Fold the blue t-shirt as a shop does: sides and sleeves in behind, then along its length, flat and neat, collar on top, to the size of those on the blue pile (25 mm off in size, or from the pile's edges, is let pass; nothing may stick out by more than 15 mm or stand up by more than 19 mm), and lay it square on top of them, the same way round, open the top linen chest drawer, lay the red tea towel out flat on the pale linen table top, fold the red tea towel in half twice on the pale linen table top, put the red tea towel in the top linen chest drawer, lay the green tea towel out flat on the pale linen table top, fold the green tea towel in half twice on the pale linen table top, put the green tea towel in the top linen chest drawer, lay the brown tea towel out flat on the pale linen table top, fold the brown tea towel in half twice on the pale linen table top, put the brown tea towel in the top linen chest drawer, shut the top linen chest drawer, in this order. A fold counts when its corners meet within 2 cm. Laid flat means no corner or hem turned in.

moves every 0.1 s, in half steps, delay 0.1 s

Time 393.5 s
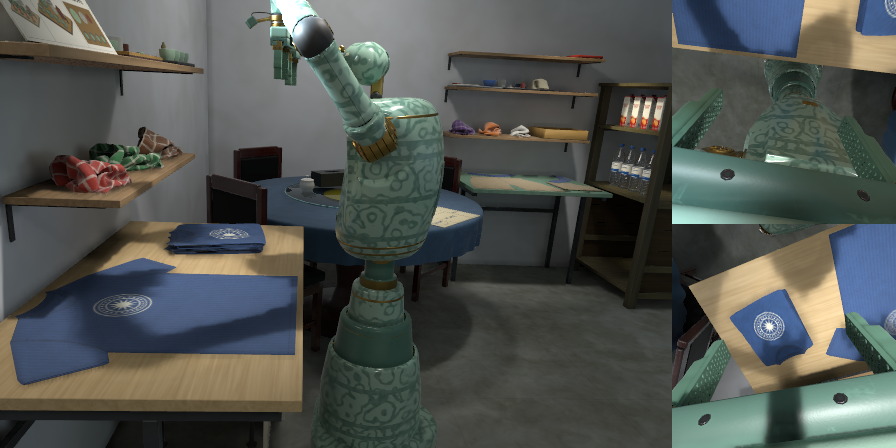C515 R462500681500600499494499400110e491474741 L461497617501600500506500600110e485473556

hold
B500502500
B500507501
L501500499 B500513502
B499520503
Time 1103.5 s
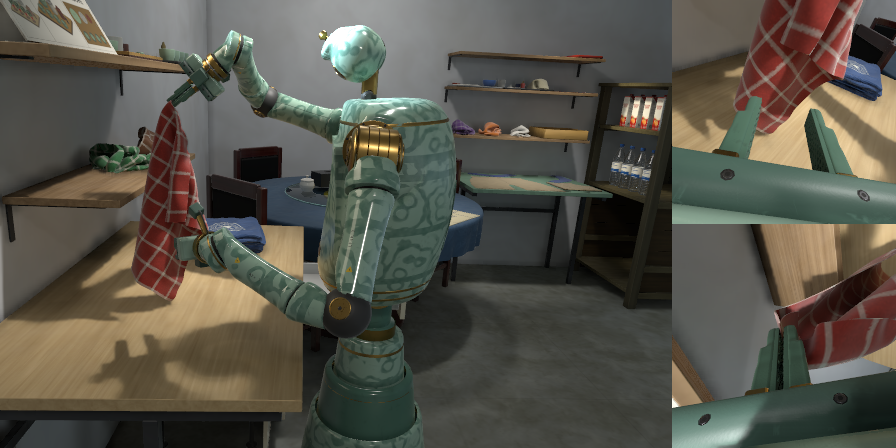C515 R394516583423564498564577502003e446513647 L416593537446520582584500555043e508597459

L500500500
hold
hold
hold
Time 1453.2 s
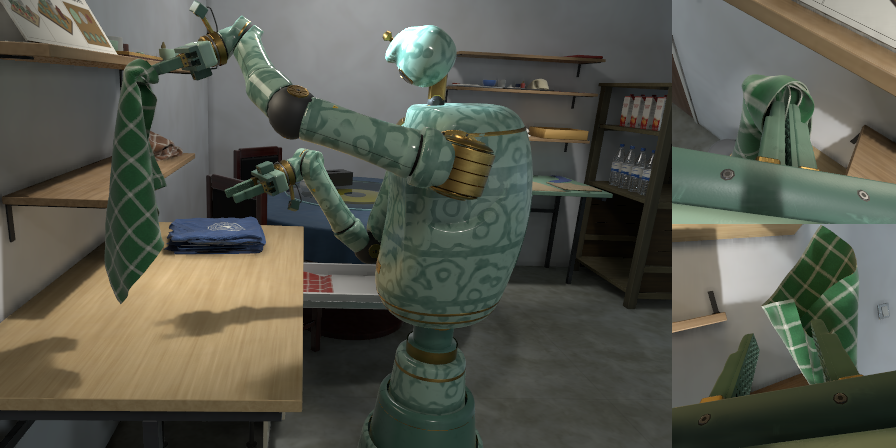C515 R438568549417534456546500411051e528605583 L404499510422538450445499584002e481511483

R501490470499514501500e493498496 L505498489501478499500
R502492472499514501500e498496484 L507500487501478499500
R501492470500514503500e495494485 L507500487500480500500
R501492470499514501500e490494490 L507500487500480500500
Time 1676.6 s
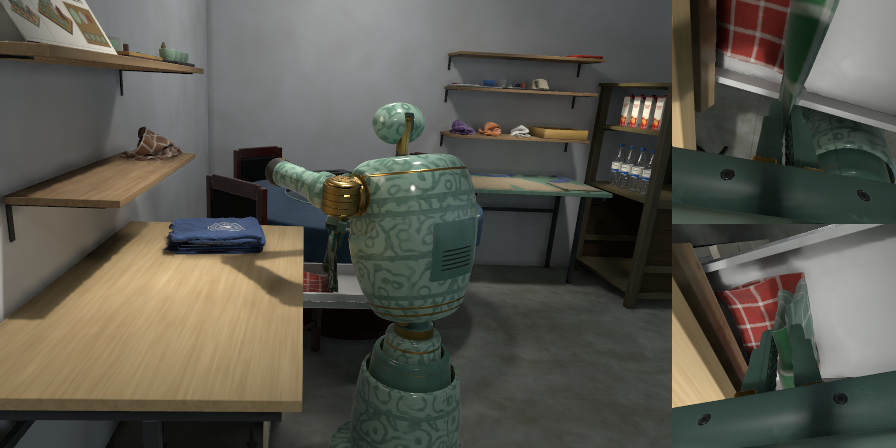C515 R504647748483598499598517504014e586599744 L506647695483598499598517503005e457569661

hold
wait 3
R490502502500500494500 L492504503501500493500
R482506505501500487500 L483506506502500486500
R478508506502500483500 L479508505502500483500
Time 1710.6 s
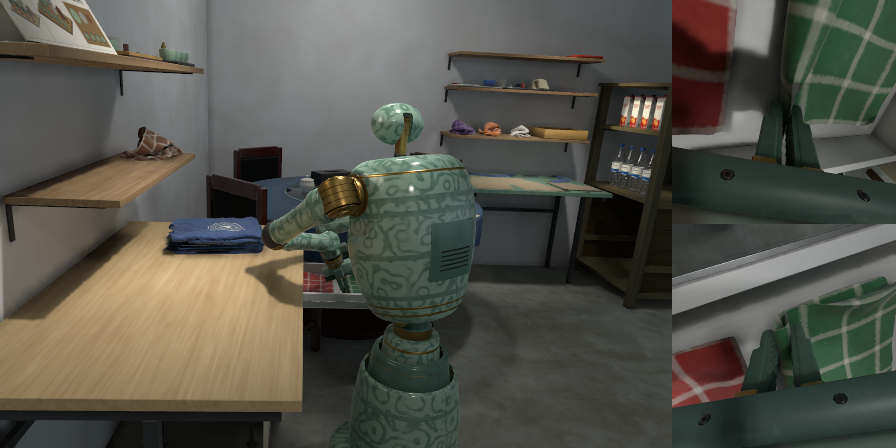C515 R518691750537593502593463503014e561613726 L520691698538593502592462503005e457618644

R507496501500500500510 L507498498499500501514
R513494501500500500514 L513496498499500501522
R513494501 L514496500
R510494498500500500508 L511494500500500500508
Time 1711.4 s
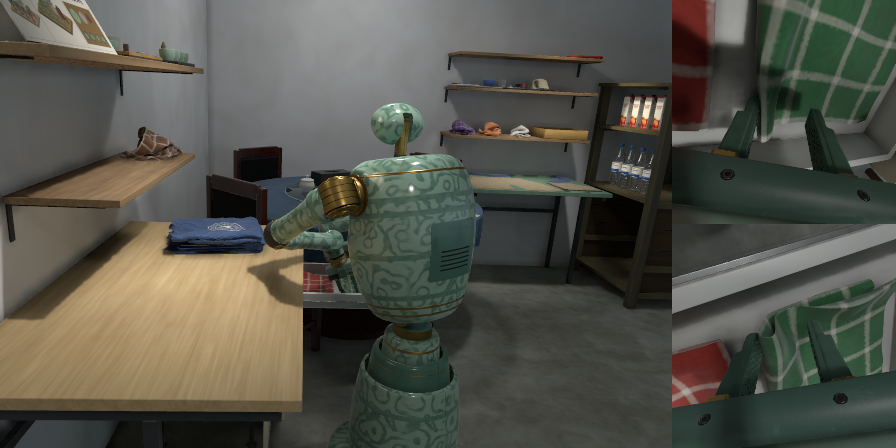C515 R521689751538593501592462503044e565613729 L524690698538593501593462504043e458617645

R499490499500500503500 L499490499500500503500
R491484497499500507504 L490486499502500507504
R486480498500500508500 L487482499500500508500
R486482500500500508500 L487482499500500508500
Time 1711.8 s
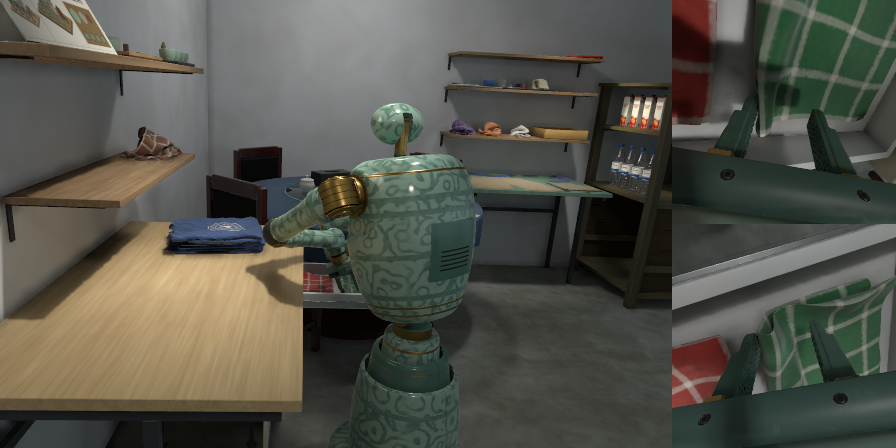C515 R520686750534594501594466503048e568613731 L523687698534594502594466504047e457615646

R484482499500500508500 L486482498499500507500
R487480499500500508500 L484480499499500507500
R490474499500500508500 L489474500499500510500
R494468497499500510503 L494468500500500511503
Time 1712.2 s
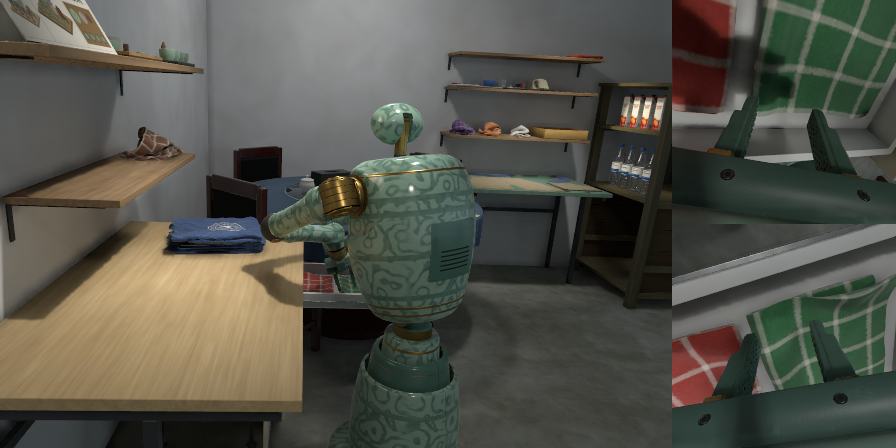C515 R517682750528596502596472503048e570611733 L520683698528596501596472504047e455611648

R496464499497500511500 L496464499500500511500
R496464499499500510500 L496464499497502511500
R494464500500500511500 L496464499497502511500
R496464499500500511504 L499464499500500511504
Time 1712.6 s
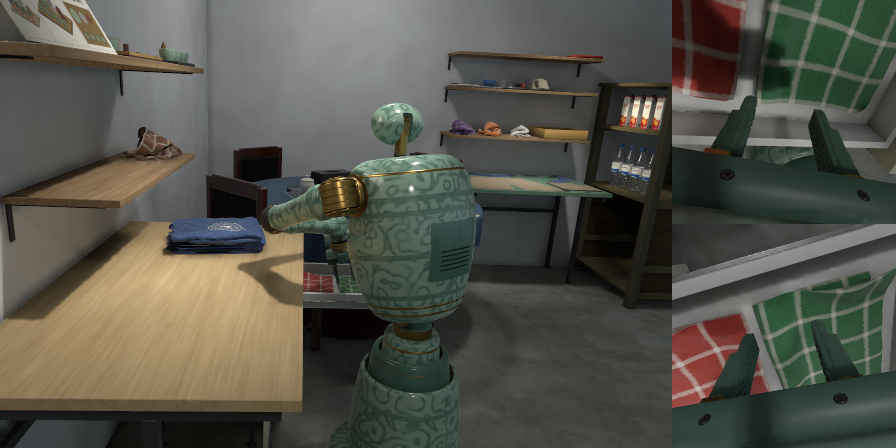C515 R516675750520598501598480504051e575609737 L519675698520598501598480503050e455605651

R508468500499500510500 L507468498500500511500
R518472498497500509505 L517472500499500510505
R524474498499500510500 L523474502499500510500
R525474497499500510505 L526474502499500510505
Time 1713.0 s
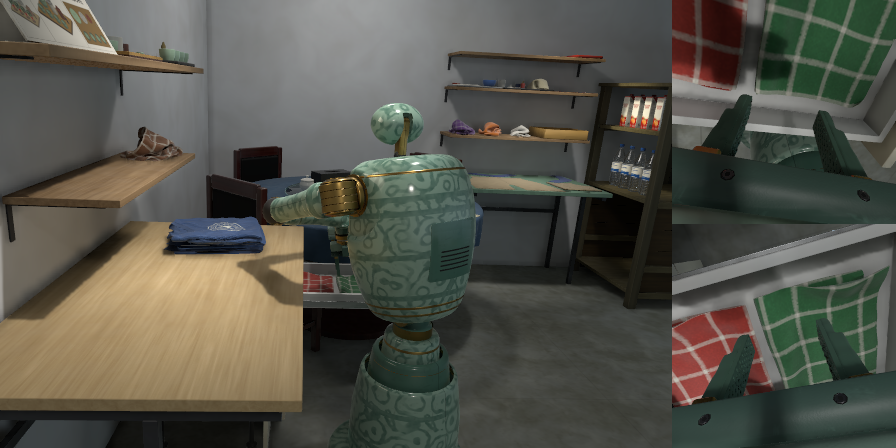C515 R519668750513599501599487504060e583607740 L521669698513599501599487504059e457599657

R527474498500500508500 L524472501500500508500
R525474499499500507505 L524474501500500508505
R524474498497500509500 L524474501499500510500
R524476498499500510505 L524474501499500510505
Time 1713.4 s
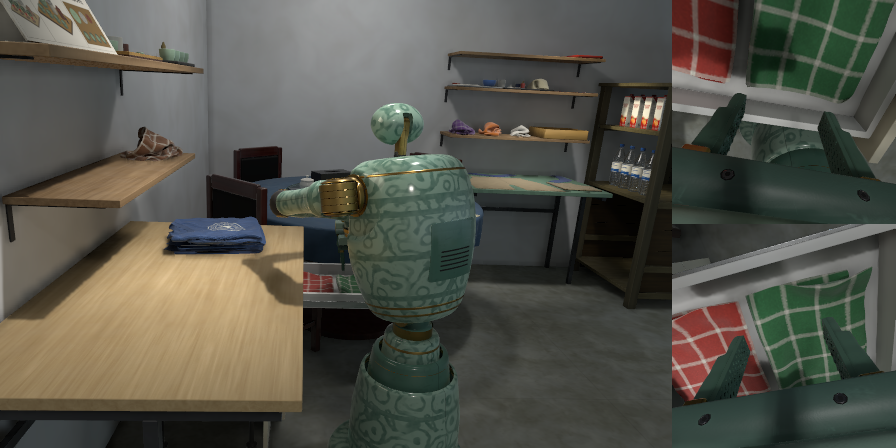C515 R524663750506600500600494504070e593605743 L526664699506600500600494504069e462594663

R524474498500500508500 L524472501500500508500
R524474498500500508505 L523472502500500508505
R523474499499500510500 L524474501499500510500
R523476499497500509500 L521476501499500510500
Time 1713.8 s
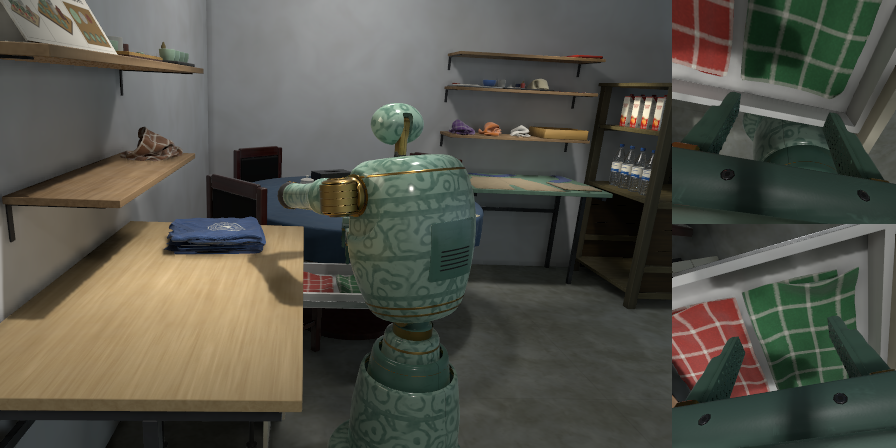C515 R529658750499600500600501504080e602603744 L531658699499600500600501504079e469587668

R516484498499500504500 L514484500
hold
L500498500
hold
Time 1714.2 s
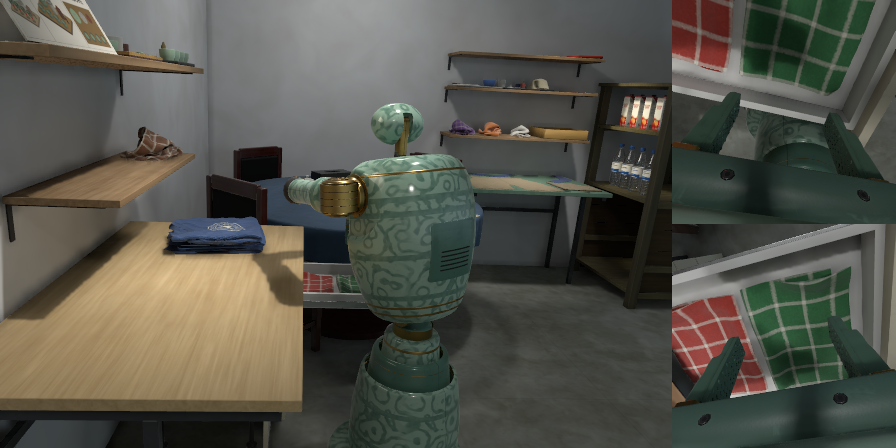C515 R531656750497600500600503504080e605603745 L533656699497600500600503504079e471585669

L503502500500500500490
L510518501500500503500
L517536502500500506491
L521544504500500506500
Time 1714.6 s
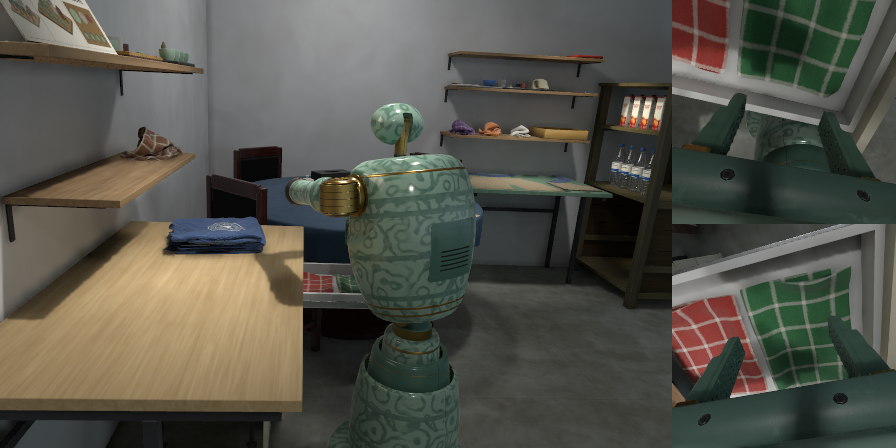C515 R531656750497600500600503504080e605603745 L535660700494600500600506504060e474587670

L523544502500500506490
L520540502500500506500
L517538502502500504490
L516540501502500504500
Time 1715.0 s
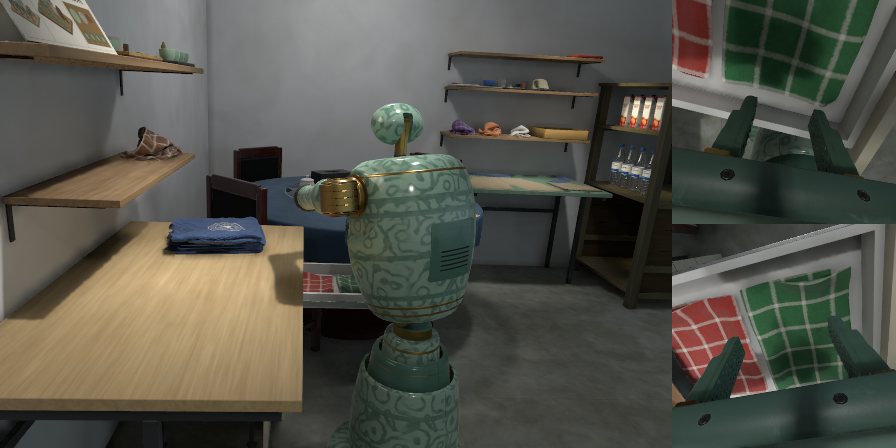C515 R531656750497600500600503504080e605603745 L539669701490600499599510504040e481593672

L514538500500500506490
L508536500500500506500
L508534500500500506500
L506536500
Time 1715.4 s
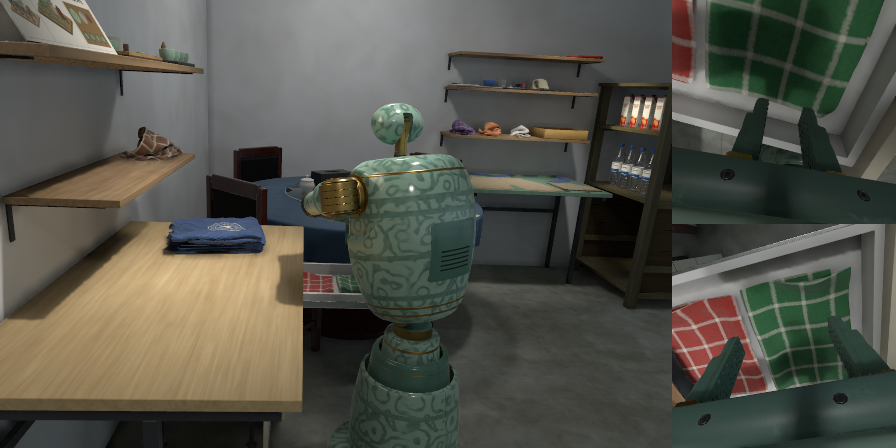C515 R531656750497600500600503504080e605603745 L541677701486599499599514504030e487598672

L506536500
L504536498e505542486
L503536497e505550480
L501534499e505540483
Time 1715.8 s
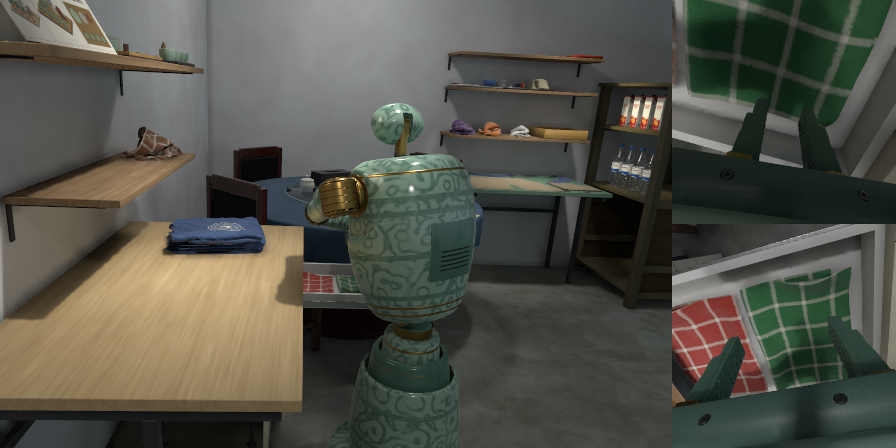C515 R531656750497600500600503504080e605603745 L542685701486599499599514504030e490606670

L503530497
L503524497
L506516497
L507508496
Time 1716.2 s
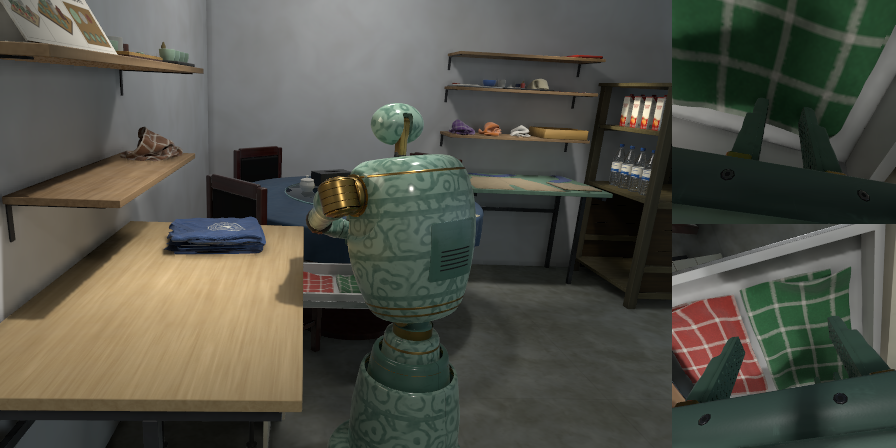C515 R531656750497600500600503504080e605603745 L543691700486599499599514504030e491610668

L510504493
L514502491
L515500490e508514494
L517500488e507518490
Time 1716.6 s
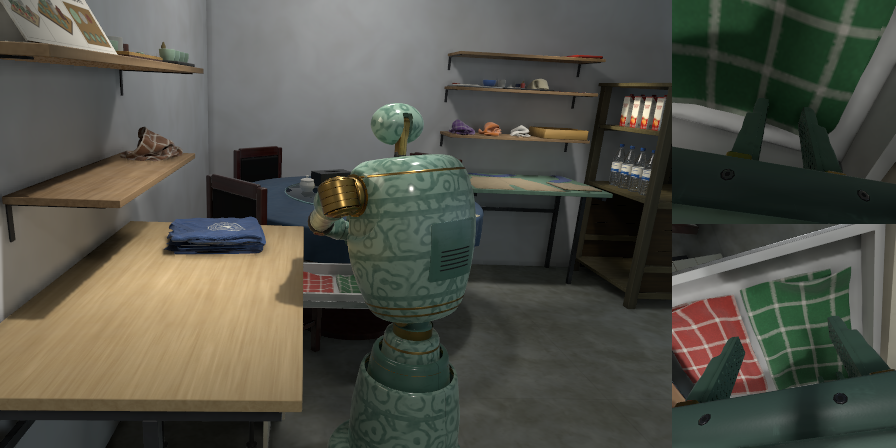C515 R531656750497600500600503504080e605603745 L545692699486599499599514504030e493612668

L517500488e508518491
L518500490
L515502490
R500498500 L512502490
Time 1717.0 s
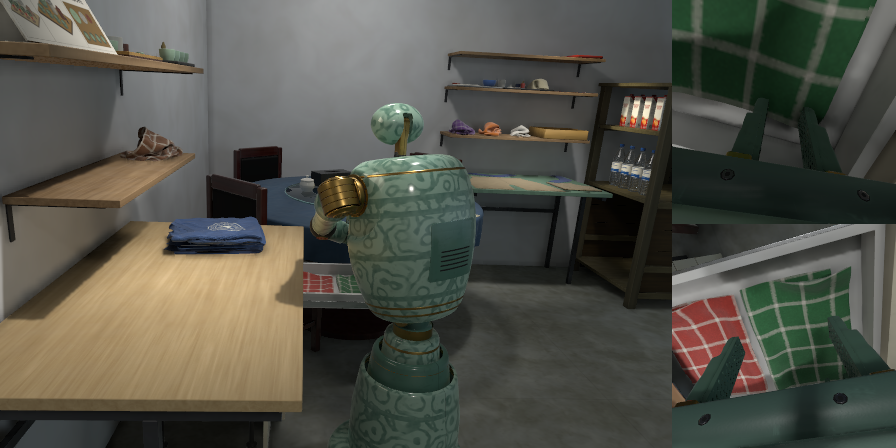C515 R531656750497600500600503504080e605603745 L549692697486599499599514504030e495614666

L511502491e505514491
L508500494e505518489
L504502496e504516490
L503502497e503510494
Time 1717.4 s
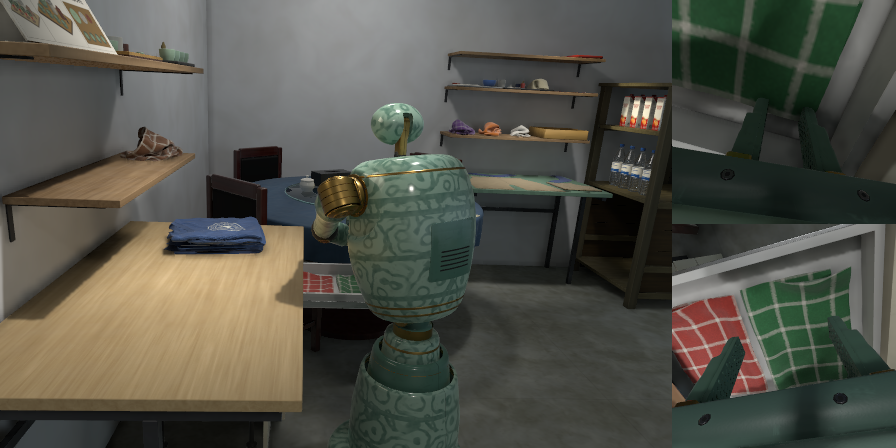C515 R531656750497600500600503504080e604603745 L551692695486599499599514504030e496617665

L501502499
L500502500
L500504500
hold
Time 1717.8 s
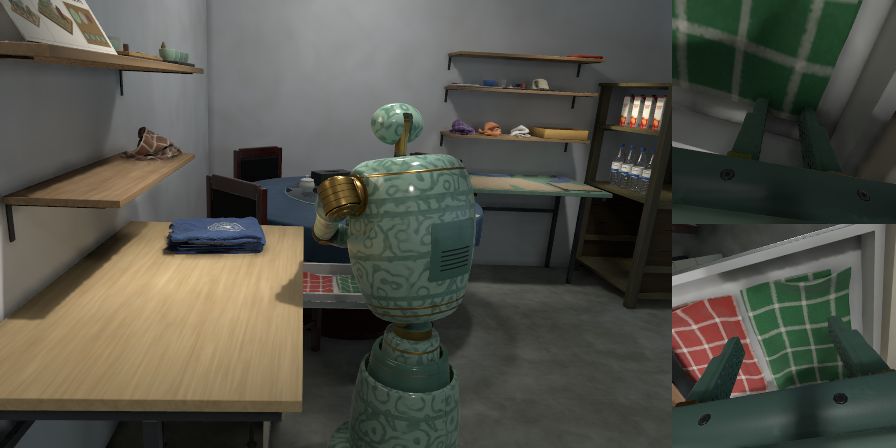C515 R531656750497600500600503504080e604603745 L551693695486599499599514504030e496618664

L499504499
hold
hold
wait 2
L496502499
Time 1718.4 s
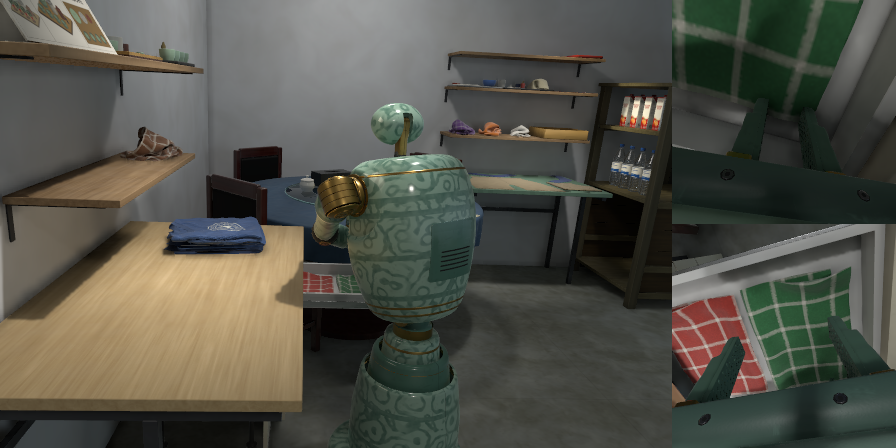C515 R531656750497600500600503504080e604603745 L551693695486599499599514504030e496618664

L492502500
L490502499
L490502499
L492502500
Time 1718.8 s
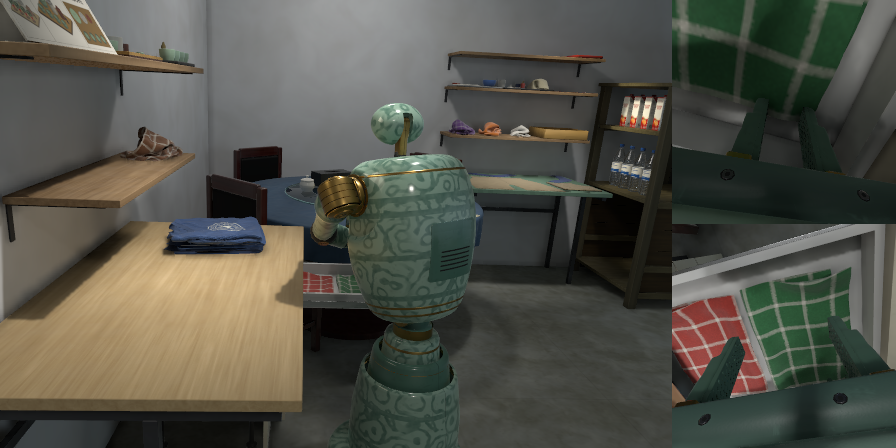C515 R531656750497600500600503504080e604603745 L549693695486599500599514504030e495618664

L490502502
L490502499
L490502499500500500511
L487502499
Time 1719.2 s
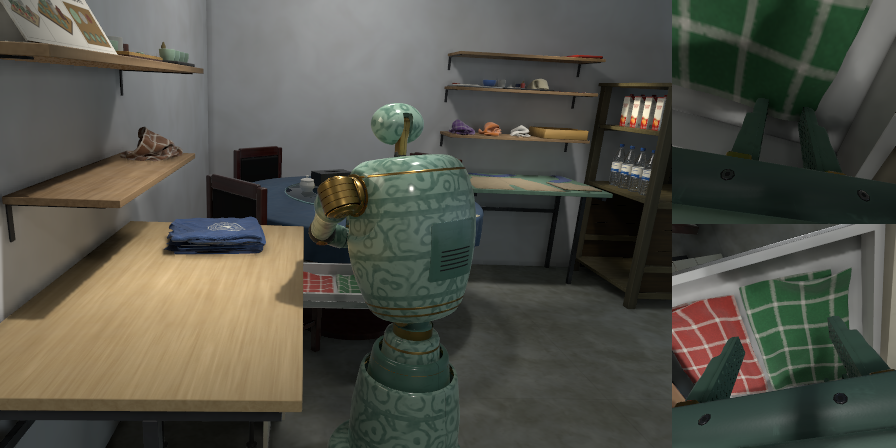C515 R531656750497600500600503504080e604603745 L547693695487599500599513504030e493618664

L487502499500500500522
L487500499
L486500498500500497532
L486502498
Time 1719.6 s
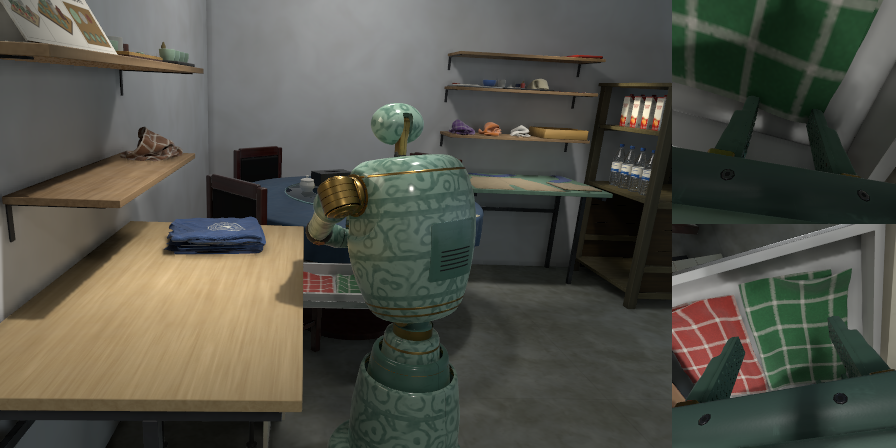C515 R531656750497600500600503504080e604603745 L545693695488599500599512504062e490618663

L487504499499500499511
L484502499499500499500
L484504499499500499511
L484502499500500500500
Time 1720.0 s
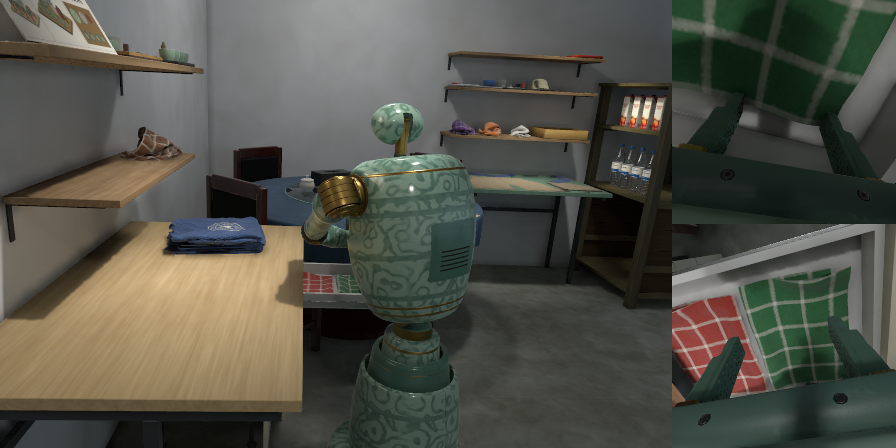C515 R531656750497600500600503504080e604603745 L542693695490600500599510503084e486618662

L484502499500500500511
L484502499
L487504499500500500511
L484502499500498500500
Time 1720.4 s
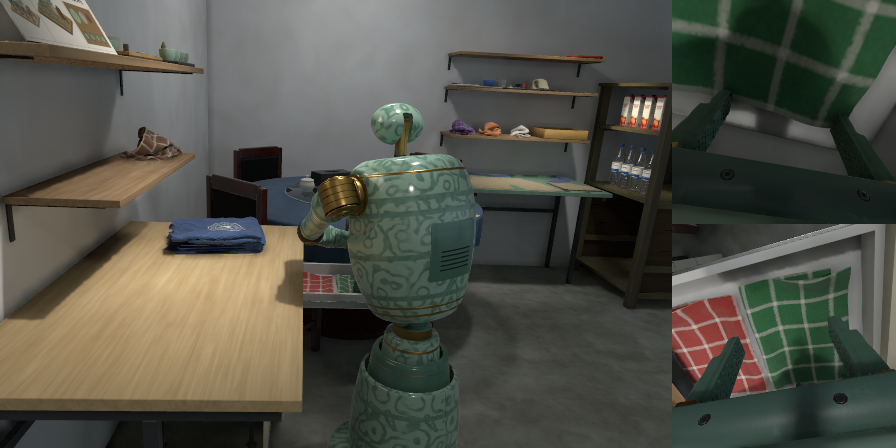C515 R531656750497600500600503504080e604603745 L539693695491600500600509503106e483618661

L486502498499498499500
L490496499
L496490499
L500486500
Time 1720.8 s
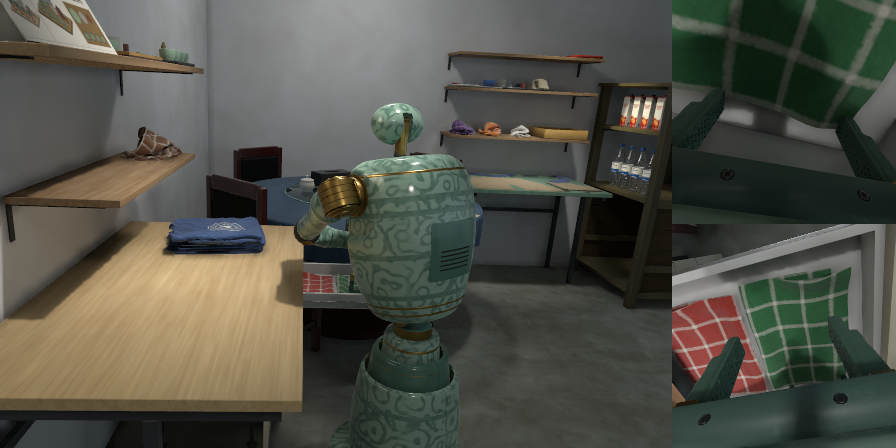C515 R531656750497600500600503504080e604603745 L537692695492600499600508504106e481617661

L500482500501500501494
L500468503500500500500
L502452504500500497495
L502446507
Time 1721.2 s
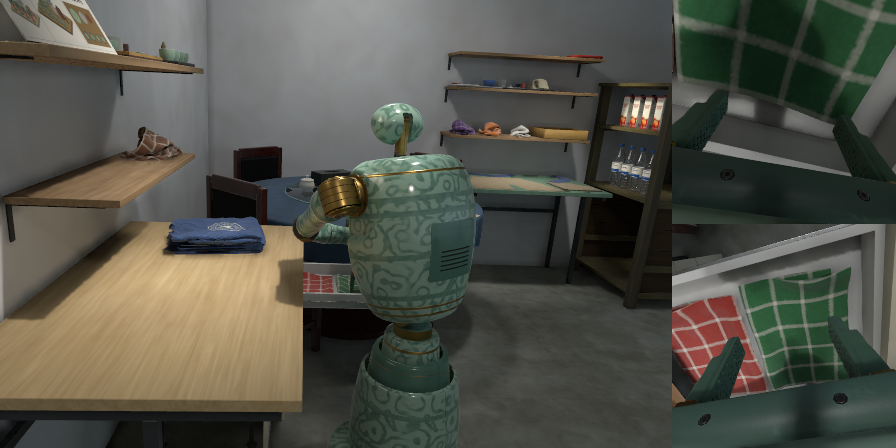C515 R531656750497600500600503504080e604603745 L537685695493600500600507504095e479614662

L502446507500500497495
L502444507
L502444507499500499495
L502446507
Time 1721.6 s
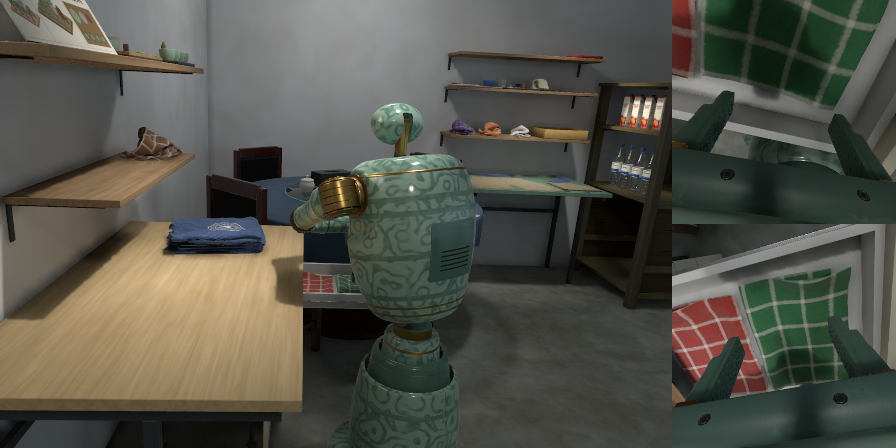C515 R531656750497600500600503504080e604603745 L538674697495600500600505504085e477607665

L502446507500500497495
L502444507
L502448507
L502468504
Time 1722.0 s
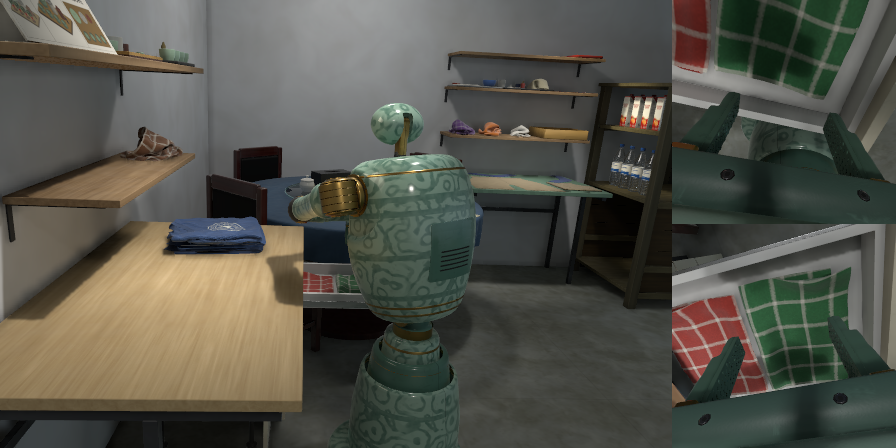C515 R531656750497600500600503504080e604603745 L538662699496600500600504504080e475599668

hold
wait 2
L501498499
hold
R513506498500500503490 L490502510504500498492
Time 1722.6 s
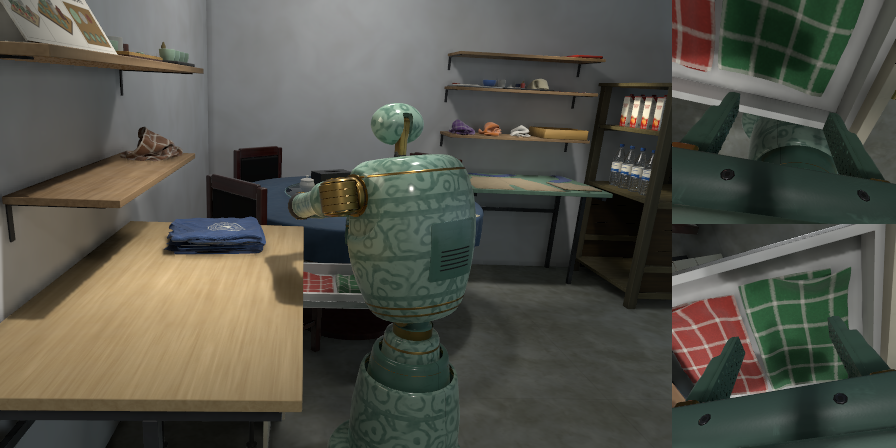C515 R531656750497600500600503504080e604603745 L538661699496600500600504504080e475598668

R531520496 L473508532510500498500
R545532496500500506484 L464514546513500498492
R548536496500500506500 L462518549513500498500
R544536495500500506490 L466520545516502498492
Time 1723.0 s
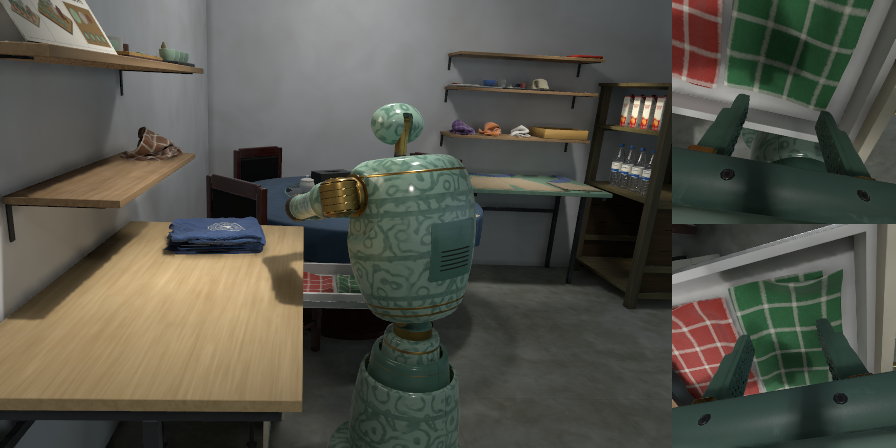C515 R538661749494600500600506504060e614605742 L532663706497600506600503504064e472601666

R538534495500500506500 L466522542516502498500
R534534496500500506490 L471524539516500498492e490530482
R531536496500500506500 L476524537516500498500
R524536495500500506490 L484526534516500498492
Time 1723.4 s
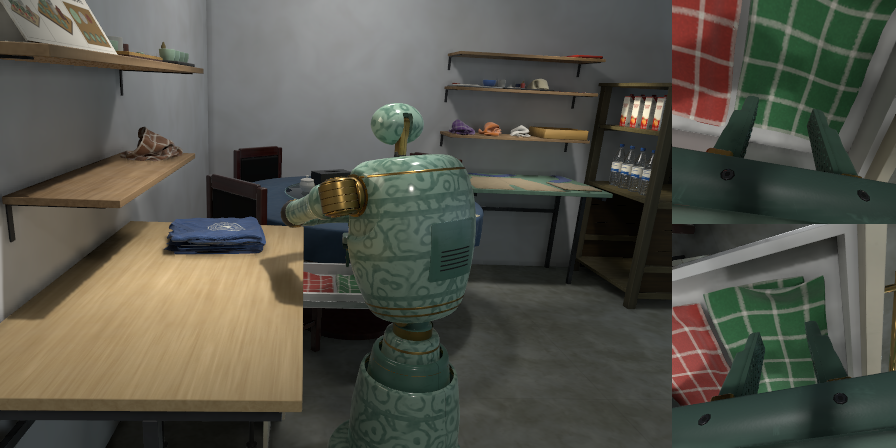C515 R545669749490599500599510504040e623608739 L526668715498599517600501503048e469606662

R517536497500500506500 L488528530516500498500
R513536498500500506500 L494532527511500500500
R508538497 L496536524
R506542497 L499540521503500500500
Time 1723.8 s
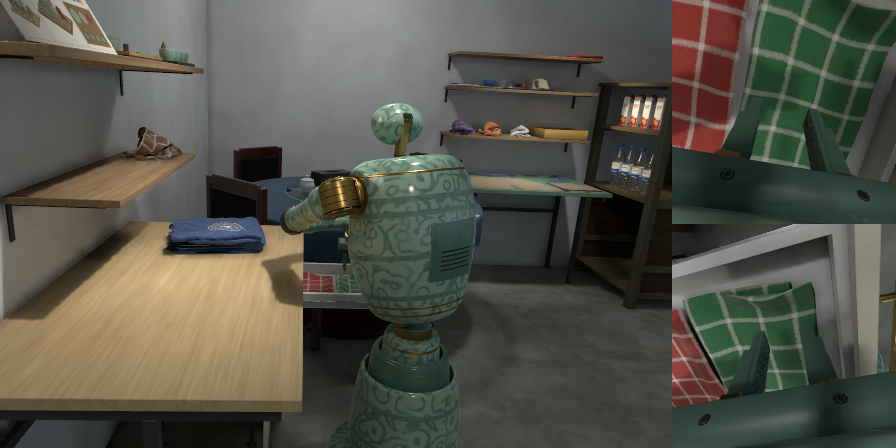C515 R549677748486599500599514504030e627611736 L523675722499597525600500503040e471611660

R504542498 L500546517
R504538498 L500546514
R504534498 L502540510
R501530499 L503532506
